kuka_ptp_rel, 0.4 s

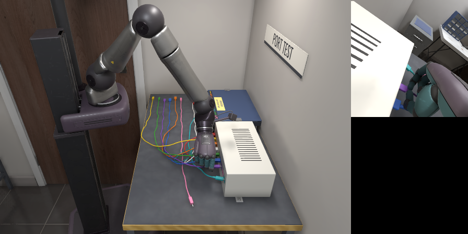R joints 47 48 17 104 98 -50 -39, 401 -363 49, 4 -7 -100, -33 -94 5, 0, tips 17 38 106, 19 52 108, 6 45 63, -10 43 56, -22 42 51. Torso joints 696. Base. Camera 105 -1018 710, 21 82 -52, 97 -26 -1

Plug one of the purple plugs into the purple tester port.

PTP_REL {A1 1.11, A2 -0.48, A3 0.81, A4 -0.25, A5 1.57, A6 0.70, A7 -2.03}
SET_thumb({thumb_x 1.0, thumb_y 6.4, thumb_z -6.7})
SET_index({index_x 2.1, index_y -6.0, index_z -6.7})
